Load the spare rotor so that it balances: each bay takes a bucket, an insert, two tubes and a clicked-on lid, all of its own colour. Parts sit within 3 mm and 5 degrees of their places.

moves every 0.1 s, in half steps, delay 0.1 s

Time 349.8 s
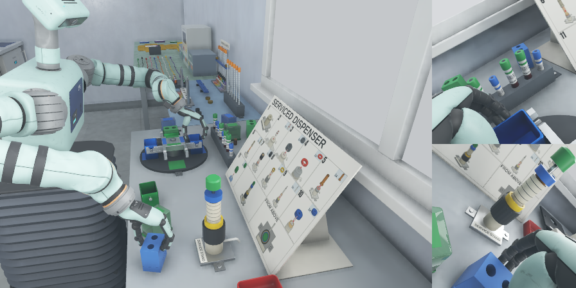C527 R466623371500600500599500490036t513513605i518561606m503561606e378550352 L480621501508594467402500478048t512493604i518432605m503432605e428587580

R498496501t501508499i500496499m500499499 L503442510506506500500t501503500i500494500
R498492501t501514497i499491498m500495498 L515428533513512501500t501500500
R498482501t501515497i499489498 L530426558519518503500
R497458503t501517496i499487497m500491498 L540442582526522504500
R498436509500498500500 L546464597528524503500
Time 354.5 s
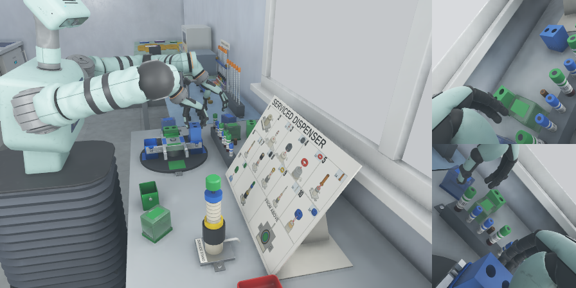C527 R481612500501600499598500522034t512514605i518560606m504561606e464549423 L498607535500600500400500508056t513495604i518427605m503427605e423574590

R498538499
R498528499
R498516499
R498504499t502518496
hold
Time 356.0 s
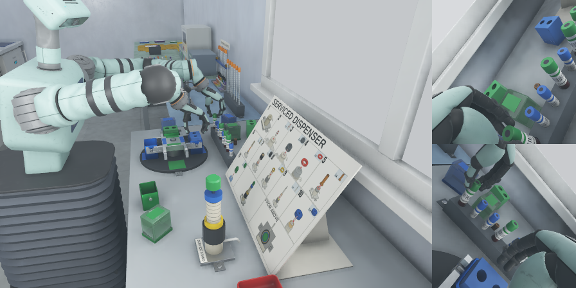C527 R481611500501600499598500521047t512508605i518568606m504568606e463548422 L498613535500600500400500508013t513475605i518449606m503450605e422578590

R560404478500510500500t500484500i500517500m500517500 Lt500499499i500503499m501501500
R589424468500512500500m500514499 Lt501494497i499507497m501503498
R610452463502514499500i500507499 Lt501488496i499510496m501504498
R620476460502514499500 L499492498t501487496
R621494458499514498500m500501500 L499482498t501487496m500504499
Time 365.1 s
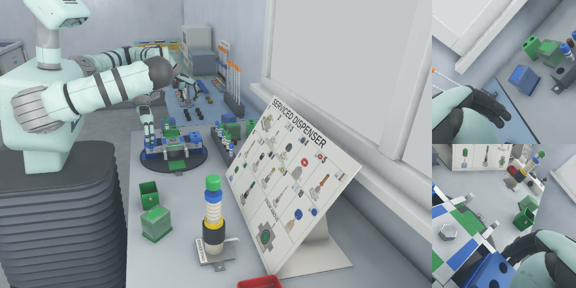C527 R441619491500600500525500403048t512510605i518570605m503570605e459551451 L470605561500600500403500476037t513485604i518436606m504436605e395569609

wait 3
R499498496
hold
R499498498
R499498498
hold
hold
Rt501509499i499495500m500496500
Rt501500500i500499500m500499500
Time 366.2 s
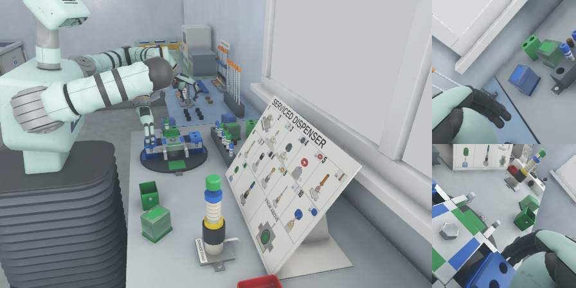C527 R441619491500600500525500403048t512510605i518570605m503570605e459551451 L470605561500600500403500476037t513485604i518436606m504436605e395569609

R499496496t500499500i500501500m500501500
R497494497t500499500i500502500m500502500
R498492499t500499500i500503500m500503500
R499484498500498500500t500498500i500503500m500503500
R501458496500490500500t500493500i500506500m500506500
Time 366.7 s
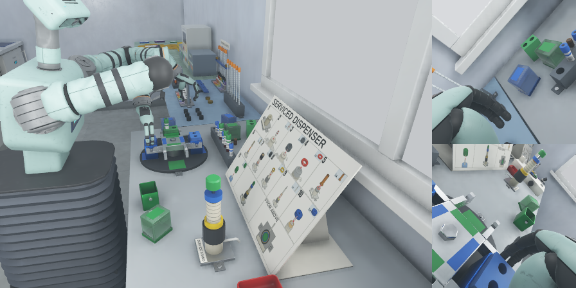C527 R441618491500600500525500403053t513507605i518573605m503573605e459550451 L470605561500600500403500476037t513485604i518436606m504436605e395569609

R509430494500480500500t500494500i500504500m500504500
R533410483500462500500e482416463
R561404472500444500500 L500496494
R587420461500432500500 L517496471
R604442454500426500500 L539496444
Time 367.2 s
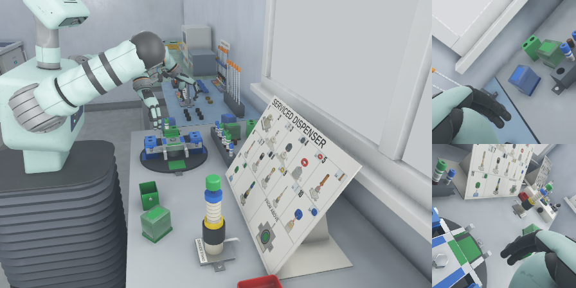C527 R451598487500600501557501418063t513501605i518577605m503577605e454528436 L470605560500600500403500476037t513485604i518436606m504436605e398569608

R613462452499422498500 L560496420
R616478453499420498500 L572498405
R615488451499420498500 L576496397
R617494449499422498500 L576496395
R617498449501428498500 L572498398
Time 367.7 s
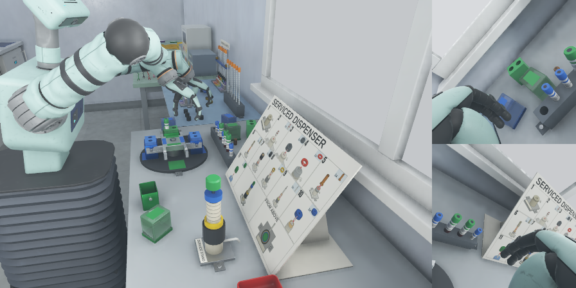C527 R482590474499600500598501478063t513501605i518577605m503577605e452528404 L489605537499600500403499476037t513485604i518436606m504436605e424573588

R613504452501436498500 L566506406
R589514462501454498500 L547522434
R558522476501472498500 L524534467
R527516491500486500500 L508524490
R506504500500496500500
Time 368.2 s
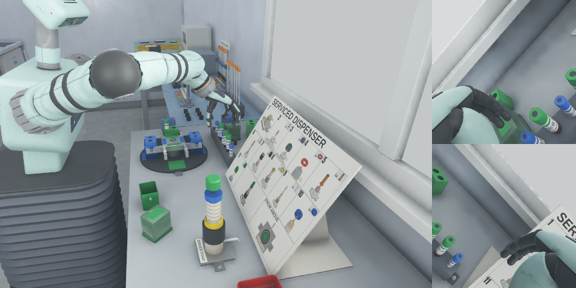C527 R506594464500600500597500523063t513501605i518577605m503577605e452538391 L502611518499600500403499476037t513485604i518436606m504436605e434576573

hold
hold
hold
hold
R499500502
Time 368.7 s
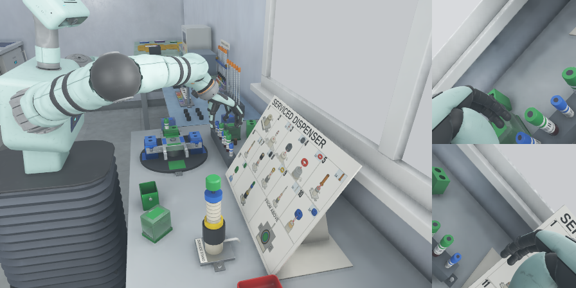C527 R506594464500600500597500524063t513501605i518577605m503577605e452538391 L502611518500600500403500476037t513485604i518436606m504436605e434577573

hold
R497498503
hold
hold
hold
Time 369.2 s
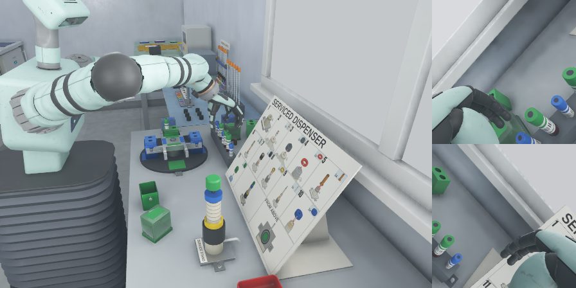C527 R506595464500600500597500524063t513501605i518577605m503577605e452538392 L502611518500600500403500476037t513485604i518436606m504436605e434577573

Rt500505500i500494500m500494500 L498516501t500494500i500506500m500506500
Rt500511500i500489500m500489500 L499534502t500489500i500512500m500511500
Rt500512500i500488500m500488500 L499530502t500488500i500513500m500512500
Rt500501500i500499500m500499500 L498518501t500489500m500511500
Rt500505500i500497500m500498500 L498506501t500497500i500507500m500505500
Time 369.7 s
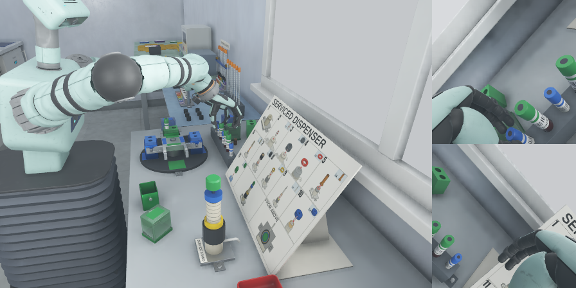C527 R506595465500600500597500524043t513511605i518567605m503567605e452538392 L502617519500600500403500476013t513474604i518448606m504448605e434580573

Rt500502500i500497500m500497500 Lt500497500m500504500
L498498501t500498499i500503499m500501499
Ri500498500m500499500 Lt501492498i499504498m500502499
Rt500508499i500495499m500498500 L496492501t501488496i499506497m500503498
Rt500502500i500498500m500499500 L496482501
